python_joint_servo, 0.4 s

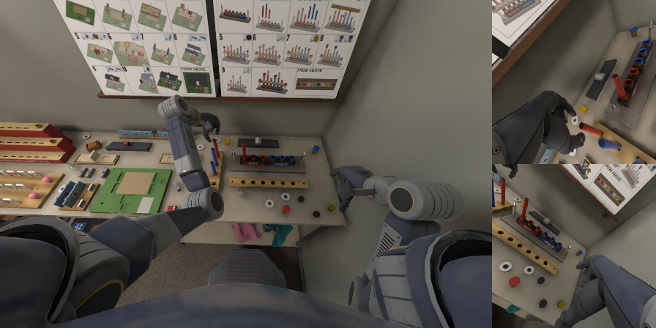R joints 96 20 -71 142 32 -107 1, 330 -273 231, 0 0 -100, 100 0 0, 72, tips 15 -12 123, 15 106 124, 6 43 74, -10 40 67, -22 39 60. L joints -21 44 38 79 0 -88 -45, 601 162 173, 0 0 -100, -87 50 0, 21, tips 15 -22 124, 15 -73 126, 7 -44 74, -10 -40 66, -22 -39 59. Torso joints 651. Base. Camera 104 2 700, 56 2 -83, 3 -100 0
right.servo_j([1.671, 0.344, -1.234, 2.476, 0.557, -1.867, 0.016])
right.gripper.move(0.072)
right.move_thumb(0.015, -0.012, 0.123)
right.move_index(0.015, 0.106, 0.124)
right.move_middle(0.006, 0.043, 0.074)
right.move_ring(-0.010, 0.040, 0.067)
right.move_little(-0.022, 0.039, 0.060)
left.servo_j([-0.365, 0.771, 0.671, 1.381, -0.005, -1.540, -0.794])
left.gripper.move(0.021)
left.move_thumb(0.015, -0.022, 0.124)
left.move_index(0.015, -0.073, 0.126)
left.move_middle(0.007, -0.044, 0.074)
left.move_ring(-0.010, -0.040, 0.066)
left.move_little(-0.022, -0.039, 0.059)
torso.move(0.651)
base.move(0.000, 0.000, 0.000)

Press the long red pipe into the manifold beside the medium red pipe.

right.gripper.move(0.071)
right.move_index(0.016, 0.106, 0.124)
right.move_ring(-0.010, 0.040, 0.066)
right.move_little(-0.021, 0.039, 0.060)
left.servo_j([-0.371, 0.720, 0.681, 1.347, 0.022, -1.464, -0.806])
left.gripper.move(0.011)
left.move_thumb(0.015, -0.029, 0.124)
left.move_index(0.015, -0.063, 0.126)
left.move_middle(0.007, -0.044, 0.075)
left.move_little(-0.021, -0.039, 0.059)
